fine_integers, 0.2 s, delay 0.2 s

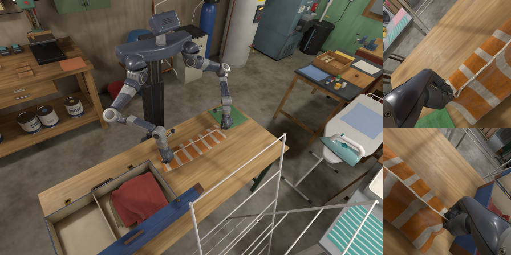R 481 -257 81, -29 -4 -96, 95 13 -29, 0, tips 12 41 124, 22 49 125, 1 51 126, -13 47 122, -28 49 109. L 486 260 81, -29 4 -96, -95 13 30, 0, tips 15 -39 124, 22 -52 126, 5 -49 127, -13 -47 122, -27 -49 109. Base. Camera 1129 -682 1235, -49 47 -73, 62 78 9
48059,-25737,8127,-19209,-22103,3348,0,1166,4079,12426,2230,4878,12522,132,5058,12582,-1278,4725,12189,-2766,4886,10947,48616,26012,8103,19217,-22081,-3368,0,1548,-3860,12446,2182,-5236,12622,523,-4895,12652,-1287,-4731,12163,-2720,-4931,10934,0,0,0

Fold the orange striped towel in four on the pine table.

50175,-25803,6224,-18969,-21650,3994,0,2072,7908,10245,1761,2594,11389,543,3760,11886,-1278,4720,12190,-2802,4957,10941,50882,26079,6198,18919,-21712,-4048,0,2056,-7695,10237,1919,-2948,11428,494,-3546,11865,-1286,-4799,12161,-2709,-5005,10934,-2,5,3
